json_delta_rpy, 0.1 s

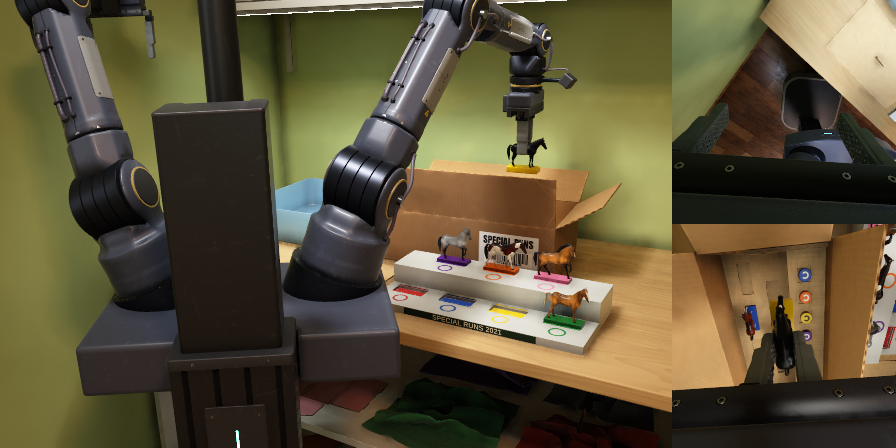R 412 -573 272, 0 0 -100, -83 55 0, 18. L 457 264 504, 0 0 -100, 0 -100 0, 110. Base. Camera -997 -123 565, 95 -3 -30, -4 -100 -4

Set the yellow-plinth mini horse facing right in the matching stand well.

{"right": {"position": {"x": -20.9, "y": 8.8, "z": 7.3}, "rotation": {"roll": 0.0, "pitch": 0.0, "yaw": -0.3}, "grip": 0.11}}
